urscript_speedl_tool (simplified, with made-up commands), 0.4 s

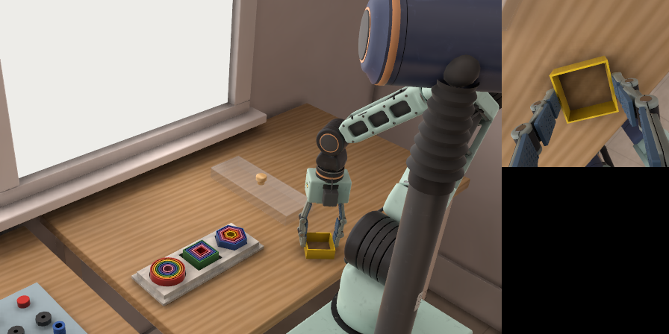R 228 933 1207, 0 100 0, 100 0 6, 67. Base. Camera 970, 3 52 85, 100 -7 0

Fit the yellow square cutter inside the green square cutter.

speedl(in_tool([-0.002, -0.017, -0.060, 0.00, 0.00, -0.02]), a=5)
rq_move(138)
set_base([0.000, 0.000, 0.000])
